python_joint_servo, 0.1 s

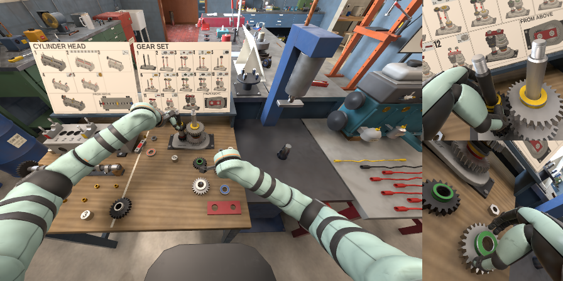R joints 39 20 -45 113 49 -128 112, 455 -60 27, 0 1 -100, 99 -17 0, 52, tips 13 7 105, 20 72 105, 6 72 105. L joints 54 44 -40 93 63 -66 89, 620 121 117, 10 -54 -84, -98 -17 0, 13, tips 15 -21 91, 15 -56 92, 5 -38 53. Torso joints 244. Base. Head -1 41. Camera 142 -1 548, 66 -2 -75, -2 -100 0
right.servo_j([0.679, 0.356, -0.791, 1.977, 0.859, -2.239, 1.956])
right.gripper.move(0.052)
right.move_thumb(0.013, 0.007, 0.105)
right.move_index(0.020, 0.072, 0.105)
right.move_middle(0.006, 0.072, 0.105)
left.servo_j([0.950, 0.770, -0.697, 1.617, 1.103, -1.154, 1.559])
left.gripper.move(0.013)
left.move_thumb(0.015, -0.021, 0.091)
left.move_index(0.015, -0.056, 0.092)
left.move_middle(0.005, -0.038, 0.053)
torso.move(0.244)
base.move(0.000, 0.000, 0.000)
head.move(-0.022, 0.720)

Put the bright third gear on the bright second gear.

right.servo_j([0.679, 0.356, -0.791, 1.978, 0.859, -2.239, 1.956])
right.move_index(0.020, 0.071, 0.105)
left.servo_j([0.942, 0.765, -0.700, 1.613, 1.093, -1.144, 1.554])
left.gripper.move(0.000)
left.move_thumb(0.016, -0.034, 0.085)
left.move_index(0.017, -0.041, 0.085)
